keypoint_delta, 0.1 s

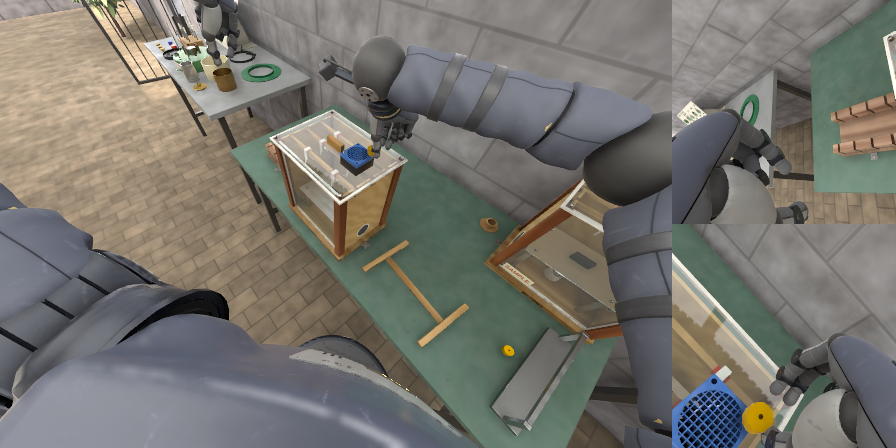R 105 333 437, -1 100 0, 58 1 81, 26, tips 14 25 124, 24 67 125, 6 65 125, -10 40 66, -21 39 59. L -233 191 552, -30 95 12, -36 0 -93, 16, tips 15 -25 124, 16 -68 126, 6 -43 74, -10 -40 66, -21 -39 59. Base. Head 21 56. Camera 1417, 0 83 56, 100 0 0

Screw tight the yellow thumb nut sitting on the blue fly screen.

R472501516503500503498500495t501501500i500500500m500502500r500500500l500500500 L496503503501499500501499500t500500500i500500500m500500500r500500499l500500500 B500500500 E499500
